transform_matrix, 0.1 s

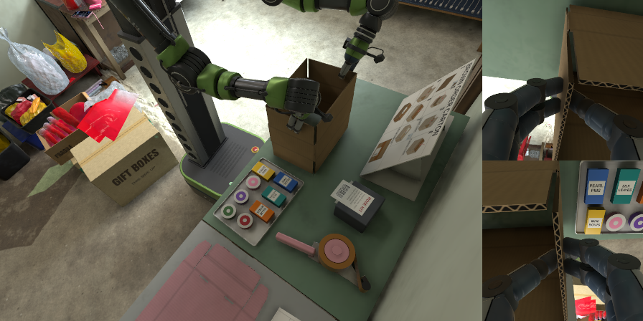R 577 -113 260, -23 0 -97, -2 -100 0, 0, tips 0 -8 144, 12 6 146, -12 6 146. L 614 148 261, -23 1 -97, -2 -100 0, 0, tips 0 8 144, 12 -6 146, -12 -6 146. Base. Camera 860 -634 1007, -41 37 -84, 82 55 -16
right matrix: 0.973 -0.016 -0.230 0.577 -0.017 -1.000 0.000 -0.113 -0.230 0.004 -0.973 0.260; gripper: 0.000; thumb: 0.000 -0.008 0.144; index: 0.012 0.006 0.146; middle: -0.012 0.006 0.146
left matrix: 0.972 -0.023 -0.233 0.614 -0.022 -1.000 0.005 0.148 -0.233 0.000 -0.972 0.261; gripper: 0.000; thumb: 0.000 0.008 0.144; index: 0.012 -0.006 0.146; middle: -0.012 -0.006 0.146
base: 0.000 0.000 0.000

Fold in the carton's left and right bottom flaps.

right matrix: 0.966 -0.019 -0.256 0.581 -0.018 -1.000 0.005 -0.113 -0.256 0.000 -0.967 0.256; thumb: 0.000 0.002 0.139; index: 0.012 -0.004 0.142; middle: -0.012 -0.003 0.142
left matrix: 0.966 -0.023 -0.259 0.617 -0.023 -1.000 0.003 0.148 -0.259 0.003 -0.966 0.256; thumb: 0.000 -0.003 0.139; index: 0.012 0.003 0.142; middle: -0.012 0.004 0.141
